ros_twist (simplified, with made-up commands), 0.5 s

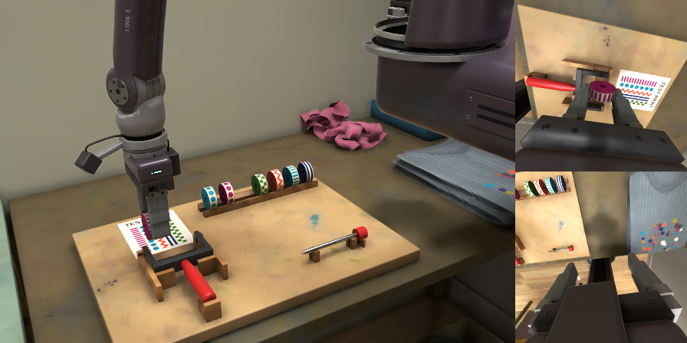R 339 -88 314, 0 0 -100, 0 -100 0, 94. L 416 376 108, 0 0 -100, 100 -6 0, 42. Base. Camera -295 588 529, 79 -44 -43, -51 -86 -4

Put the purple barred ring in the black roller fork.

right_twist: {linear: {x: 0.000, y: 0.000, z: 0.000}, angular: {x: 0.00, y: 0.00, z: 0.00}}
right_gripper: {position: 0.094}
left_twist: {linear: {x: 0.001, y: -0.005, z: -0.021}, angular: {x: 0.01, y: 0.00, z: 0.00}}
left_gripper: {position: 0.032}
cmd_vel: {linear: {x: 0.000, y: 0.000}, angular: {z: 0.000}}
